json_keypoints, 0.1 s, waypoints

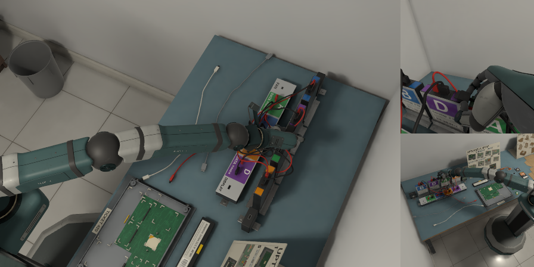R 658 -628 144, 67 -1 -74, -1 -100 0, 9, tips 18 29 106, 18 63 108, 6 44 69. Base. Camera 8 -760 1431, 36 26 -89, 46 -88 -7
{"arm": {"points": [577.1, -626.7, 232.6, 657.9, -612.8, 143.8, 657.6, -642.3, 143.8], "thumb": [18.3, 28.9, 106.2], "index": [18.2, 63.0, 108.0], "middle": [6.4, 43.8, 68.7]}, "base": [0.0, 0.0, 0.000]}

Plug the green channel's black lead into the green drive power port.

{"arm": {"points": [578.4, -627.1, 229.8, 658.8, -617.7, 140.7, 658.6, -637.7, 140.6], "thumb": [18.3, 34.9, 104.2], "index": [19.2, 56.0, 105.0], "middle": [6.4, 43.8, 67.7]}}
